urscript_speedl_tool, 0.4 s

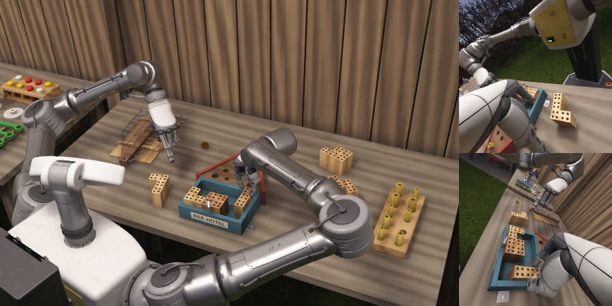R 2 1067 1261, -3 100 -1, -62 -1 79, 14, tips 15 29 134, 16 72 136, 7 47 79, -10 44 71. L -246 1039 1431, 1 100 1, -45 0 89, 70, tips 9 8 134, 16 -110 135, 7 -47 80, -11 -43 71. Base. Camera 1188, -3 60 80, 100 4 0

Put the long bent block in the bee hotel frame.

speedl(in_tool([-0.135, -0.203, -0.008, 0.00, -0.01, 0.63]), a=5) # right
rq_move(221) # right
set_thumb([0.000, 0.000, 0.000]) # right
set_index([0.000, 0.000, 0.000]) # right
set_middle([0.000, 0.000, 0.000]) # right
set_ring([0.000, 0.000, 0.000]) # right
speedl(in_tool([0.057, -0.053, 0.053, 0.01, 0.00, 0.71]), a=5) # left
rq_move(82) # left
set_thumb([0.000, 0.000, 0.000]) # left
set_index([0.000, 0.000, 0.000]) # left
set_middle([0.000, 0.000, 0.000]) # left
set_ring([0.000, 0.000, 0.000]) # left
set_base([0.000, 0.000, 0.000])
